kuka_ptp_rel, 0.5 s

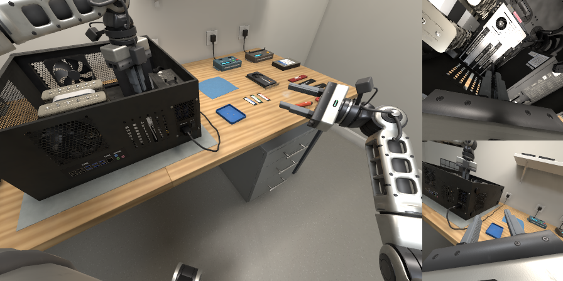R joints 35 15 -8 81 -82 68 -94, 568 -83 166, 32 95 0, 82 -28 51, 50. L joints 106 52 -98 76 -81 96 102, 512 343 164, 0 0 -100, 98 -22 0, 8. Torso joints 344. Camera 118 20 409, 68 18 -72, 25 -97 0

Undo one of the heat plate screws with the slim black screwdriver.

L: PTP_REL {A1 -1.30, A2 -0.44, A3 1.85, A4 -0.57, A5 -0.83, A6 0.87, A7 -64.29}
L: GRIP(0.0)
